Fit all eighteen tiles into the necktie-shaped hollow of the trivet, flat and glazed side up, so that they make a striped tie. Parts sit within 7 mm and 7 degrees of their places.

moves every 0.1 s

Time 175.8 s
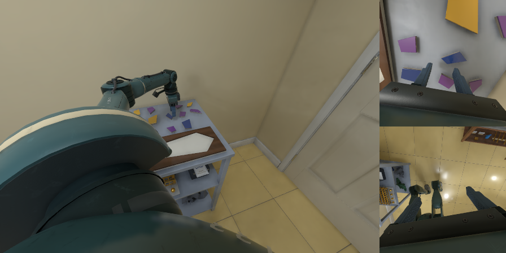C540 R599555223499600500561500420110e589496148 L481614422501600500469501595051e448551354 E552540

L503509512501486501500e519504505
L501505506501493501500
L500501502
hold
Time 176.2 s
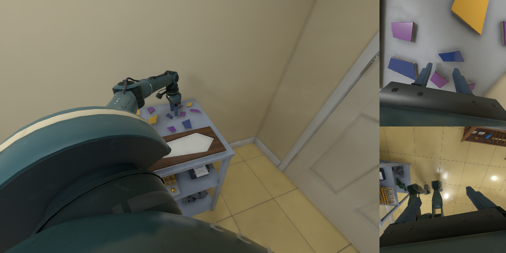C540 R599555223499600500561500420110e589496148 L482617425501600500456500590051e454552355 E552540

hold
B501501500
B508503500
B521506500
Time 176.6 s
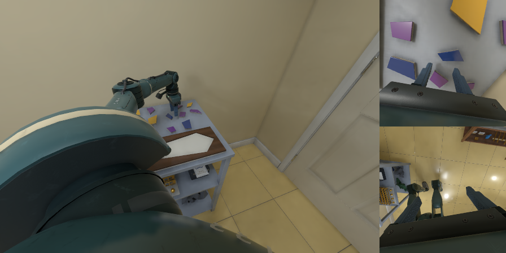C540 R599555224499600500561500420110e589496149 L482616425501600501456500590051e454552356 E552540

B535511500
B546514500
B552516499
B554517499
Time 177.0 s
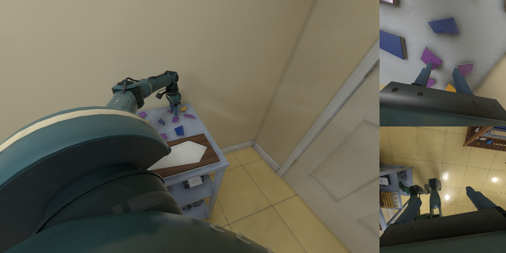C540 R600555224499600500562500422110e592496149 L479617423501600501454500589051e452552353 E552540

B551516500
B543514500
B532510500
B519506500
